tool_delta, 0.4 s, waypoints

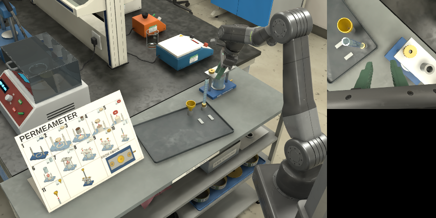R 262 968 1385, -30 95 7, 7 -5 100, 34. Base. Camera 1140, 1 65 76, 100 -1 0

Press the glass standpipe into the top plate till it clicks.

R490453522494530514500 B500500500
